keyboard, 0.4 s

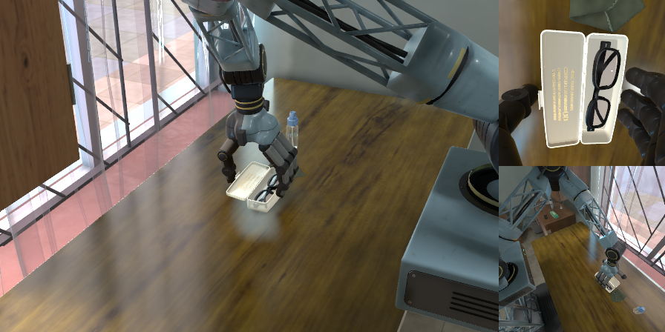R 23 715 1264, 11 99 6, 92 -8 -38, 105, tips 0 -67 176, 30 62 178, 0 62 178, -30 62 178. Camera 752, 0 48 88, 100 0 0

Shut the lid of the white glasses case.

> d3 r7 s2 i3 q1 j8 x5 thumb 0 -4 0 index 0 -1 0 middle 0 -1 0
